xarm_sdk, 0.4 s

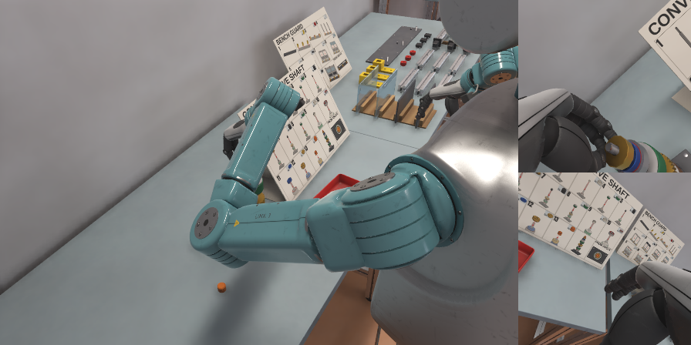R 405 -336 213, 0 0 -100, 100 0 0, 96, tips 15 -12 123, 21 106 124, 4 106 125. L 534 172 240, -1 -1 -100, -90 -44 1, 0, tips 3 -48 117, 24 -61 125, 6 -57 123. Base. Camera -193 554 844, 69 -39 -61, -54 -84 -6
right.set_servo_cartesian([404.6, -336.3, 213.2, -179.9, 0.2, 90.0])
right.set_gripper_position(850)
right.move_thumb(15.0, -12.0, 123.1)
right.move_index(21.2, 105.6, 124.3)
right.move_middle(4.1, 106.3, 125.3)
left.set_servo_cartesian([533.5, 171.7, 239.6, 179.5, -0.2, -64.1])
left.set_gripper_position(0)
left.move_thumb(3.0, -47.8, 117.2)
left.move_index(23.8, -61.1, 124.8)
left.move_middle(6.3, -56.6, 123.2)
base.move(0.0, 0.0, 0.0)

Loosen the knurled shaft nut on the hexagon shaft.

right.set_servo_cartesian([403.9, -338.3, 212.6, -180.0, 0.0, 90.0])
left.set_servo_cartesian([530.3, 160.3, 241.3, 179.7, -0.2, -35.2])
left.set_gripper_position(34)
left.move_thumb(15.3, -37.1, 122.6)
left.move_index(22.8, -57.5, 124.2)
left.move_middle(6.6, -56.1, 123.9)
base.move(0.0, -0.1, 0.0)
